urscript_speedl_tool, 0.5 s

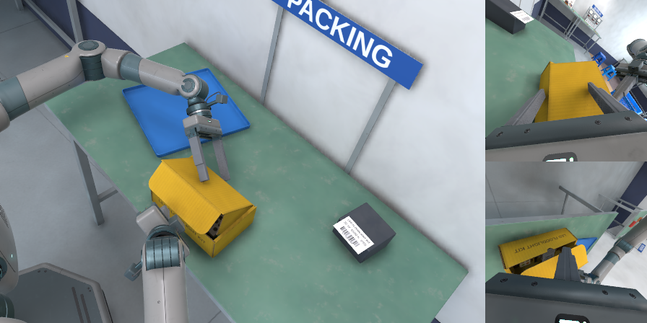R -90 882 549, -11 62 77, -62 -65 44, 0. L 33 907 688, 30 46 -83, -51 -66 -55, 110. Base. Camera 1827, 9 77 63, 99 -12 0

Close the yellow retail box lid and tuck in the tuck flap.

speedl(in_tool([-0.050, -0.031, 0.058, 0.00, 0.00, 0.00]), a=5) # right
rq_move(255) # right
speedl(in_tool([0.000, 0.000, 0.000, 0.00, 0.00, 0.00]), a=5) # left
rq_move(36) # left
set_base([0.000, 0.000, 0.000])
